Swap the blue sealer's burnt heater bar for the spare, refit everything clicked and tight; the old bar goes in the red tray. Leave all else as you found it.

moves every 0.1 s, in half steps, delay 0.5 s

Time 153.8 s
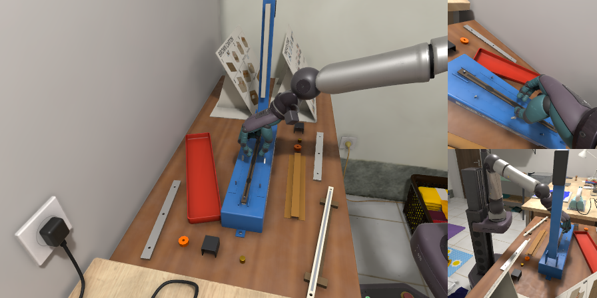C536 R518621411499600500403499523018t515531624i523564625m506563625r490540566l478539560e623541374

hold
hold
hold
hold
R504510501
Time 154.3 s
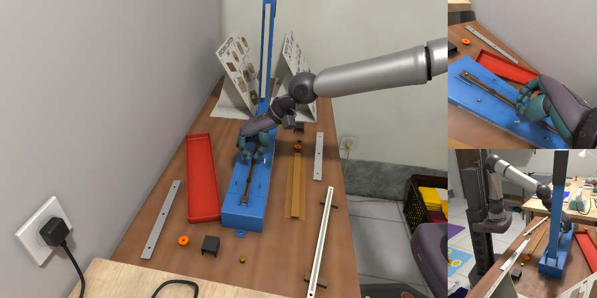C536 R517623410499600500403499523011t515535624i523561625m506561625r490540565l479539559e622541374

R504522501
R504534501
R502534498
R502528498
R502518498
hold
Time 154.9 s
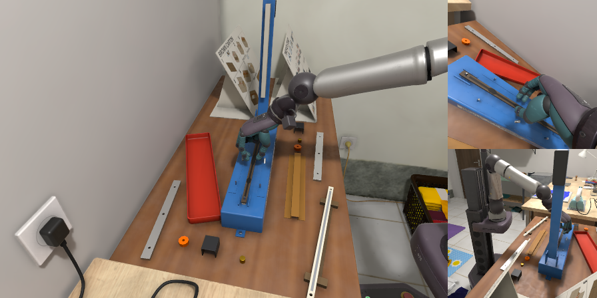C536 R517624410499600500403499523016t515531624i524562626m506562625r490540566l479539559e622541374

hold
hold
Rt500505500i500494500m500495500
hold
Ri500493499m500495500
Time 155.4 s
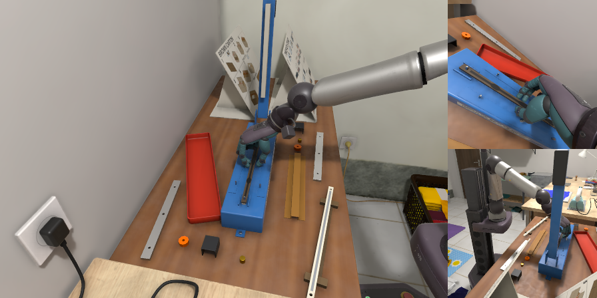C536 R517630410499600500403499523016t515531624i524562626m506562625r490540566l479539559e620542376

Rt501500500i500496499m500498499
Rt501511496i498492497m500494497r500500499l500500499
Rt503523491i497487495m499489494r500500497l500500497
R502500498t504530486i496483493m499485492l501500497
Rr500500497
Ri497483493r500500497l501501498
Rt503528488l501501498
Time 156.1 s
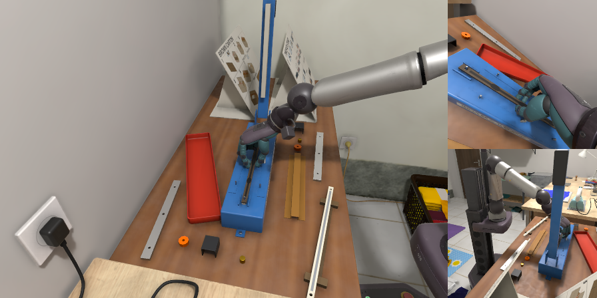C536 R517630410499600500403499523011t515534625i525559626m506560626r490540566l479539559e620542376

R502500500r500500497l500500498
Rr500500497l500500498
hold
Rt503528487i497485494l501498500
hold
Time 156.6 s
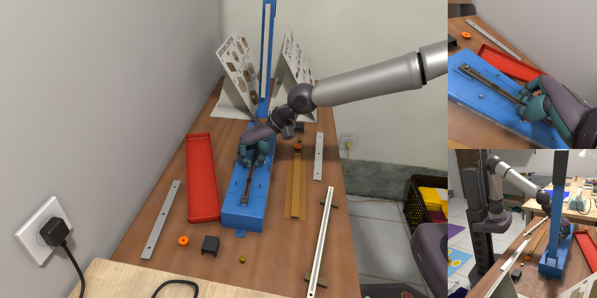C536 R517630410499600500403499523007t515536624i523559626m507559625r490540561l479540556e620542376

Rr500501499
hold
hold
Ri498487495
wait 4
R502498498
R502496498
hold
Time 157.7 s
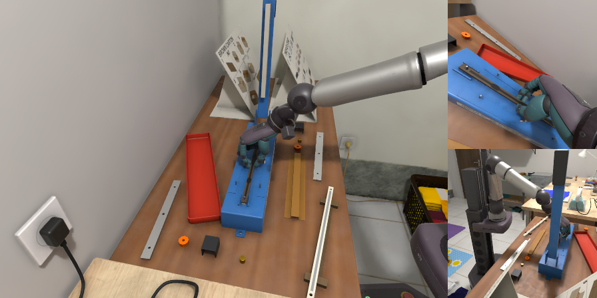C536 R517630410499600500403499523008t515537624i524559626m507559625r490541558l479538554e620542376

R502496500
R502496500
hold
hold
hold
R500496500
R500492500
R502490500
R502490500
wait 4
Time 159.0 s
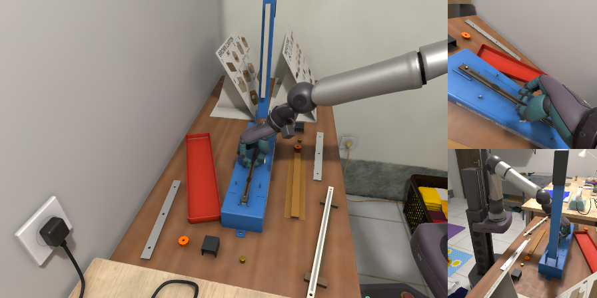C536 R517629410499600500403499523008t515537624i524559626m507559625r490541558l479538554e620542376

R502496500
R502494498
R502490498
R502486498
R502484500502500500500
R502482500
R502482500
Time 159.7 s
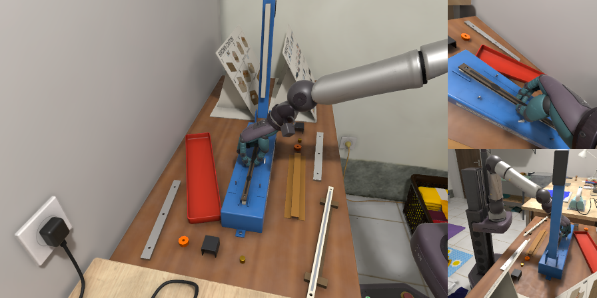C536 R517628410499600500403499523008t515537624i524559626m507559625r490541558l479538554e620542376

R502486498
hold
R502496498
hold
hold
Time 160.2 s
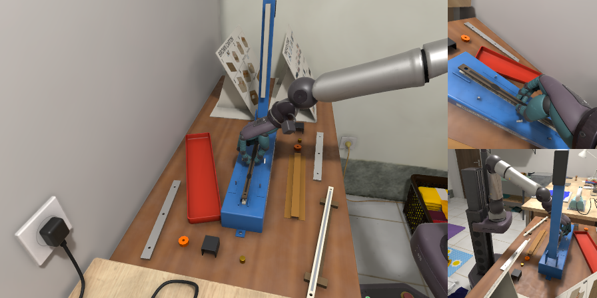C536 R517626410499600501403499523008t515537624i524559626m507559625r490541558l479538554e621542375

R494482501500496498500
R481470503500492498500
R454464506500486500500
R425470509500480500500
R402484512500474502500
R390496514500470502500
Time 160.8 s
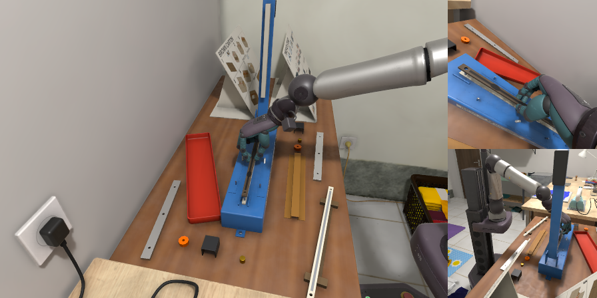C536 R517624410499600501403499523008t515537624i524559626m507559625r490541558l479538554e621541374

R387508516500470502500
R392516515500470500500
R406522515500474500500
R420526514500478500500
R439528511500484502500
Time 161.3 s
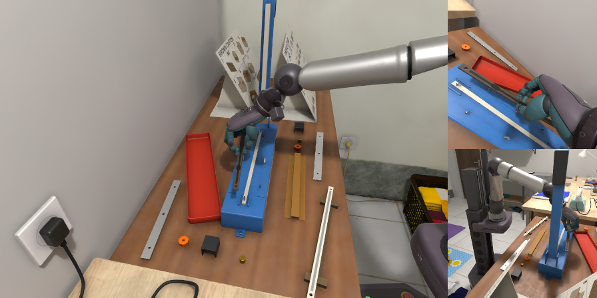C536 R506619412499600501401499512008t515537624i524559626m507559625r490541558l479538554e615546381

R458528506
R477520504
hold
R498502500
hold
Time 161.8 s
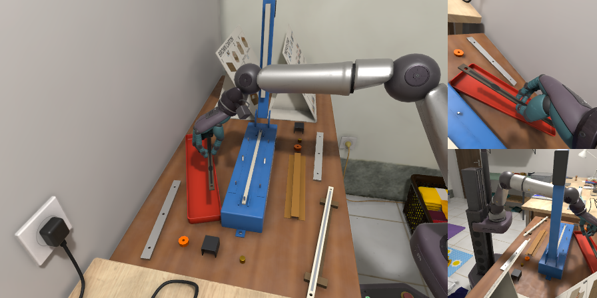C536 R485622415500600500400500492007t515537624i524559626m507559625r490541558l479538554e596563392

hold
hold
hold
hold
hold
